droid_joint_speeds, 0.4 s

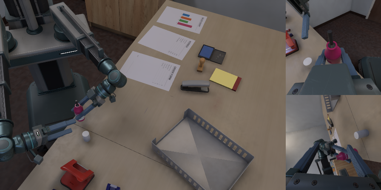R joints -3 154 154 76 -102 -167, 700 87 151, -25 94 -24, -21 -29 -93, 80. L joints 16 49 85 59 -96 -93, 597 118 85, 14 -85 -52, -99 -16 1, 37. Torso joints 469. Camera 1279 150 1009, -58 24 -78, 34 94 3

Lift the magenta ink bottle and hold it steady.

[0.00, 0.002, 0.002, -0.01, 0.00, 0.00, 0.00, 0.00, 0.000, 0.000, 0.00, 0.00, 0.00, 0.63, 0.099]
